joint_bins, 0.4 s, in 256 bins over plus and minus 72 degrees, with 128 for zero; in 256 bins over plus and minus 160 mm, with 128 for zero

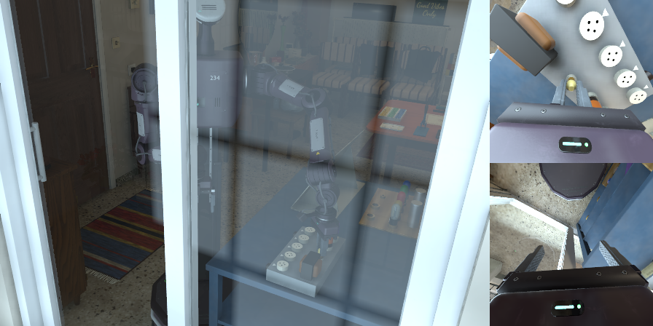R joints -2 2 -32 113 2 -110 30, 373 -42 126, 0 0 -100, 0 100 0, 110. L joints 88 34 -129 53 -55 21 -145, 587 371 79, 0 0 -100, -99 -15 0, 19. Torso joints 830. Base. Camera 1848 -60 961, -91 12 -40, 11 99 3

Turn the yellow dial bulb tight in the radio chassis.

128 128 128 128 128 128 128 255 128 128 128 127 128 128 128 71 128 128 128 128
